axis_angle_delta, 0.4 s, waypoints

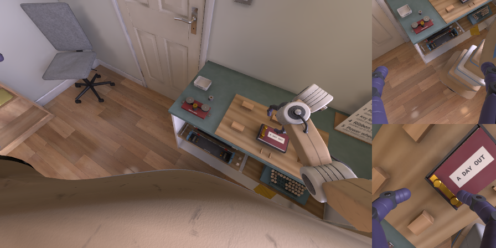R 433 -356 121, 20 -9 -98, -93 -33 -16, 62, tips 0 -40 142, 0 39 143. L 175 328 524, 40 -51 -76, -80 -60 -2, 126, tips 0 75 146, 0 -74 147. Base. Head 8 62. Camera 78 11 668, 46 7 -89, 15 -99 0

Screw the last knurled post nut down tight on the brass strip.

right position: -3.5 0.5 4.3; rotation: -0.39 -0.18 0.90 35.2; gripper: 6.9; thumb: 0.0 -0.3 0.3; index: 0.0 0.4 0.3
left position: 0.0 0.0 0.0; rotation: 0.68 -0.54 0.50 0.1
base: 0.0 0.0 0.0
